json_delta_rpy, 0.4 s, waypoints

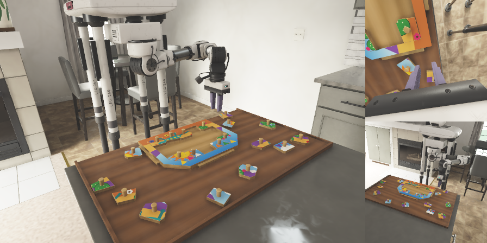R 527 188 993, 0 -1 -100, -100 -1 0, 29. Base. Camera 1248 -471 1358, -76 51 -40, 57 82 -4

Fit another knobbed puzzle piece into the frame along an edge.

{"arm": {"position": {"x": -11.4, "y": 69.0, "z": -13.7}, "rotation": {"roll": 0.1, "pitch": 0.0, "yaw": 12.4}}, "base": {"forward": -0.1, "left": -0.2, "turn_left": 0.0}}
